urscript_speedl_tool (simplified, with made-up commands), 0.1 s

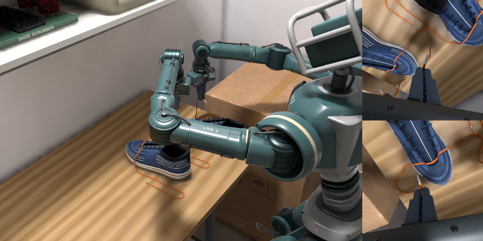R 60 754 1242, 1 100 1, -77 1 -64, 2. L -40 707 1108, 1 99 17, -98 -2 18, 2. Base. Camera 919, -2 57 82, 100 3 0

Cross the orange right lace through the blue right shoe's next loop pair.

right: speedl(in_tool([0.081, 0.061, 0.114, 0.02, 0.00, 0.74]), a=5)
right: rq_move(254)
left: speedl(in_tool([0.070, -0.044, 0.135, 0.26, -0.91, 0.05]), a=5)
left: rq_move(255)
set_base([0.000, 0.000, 0.00])
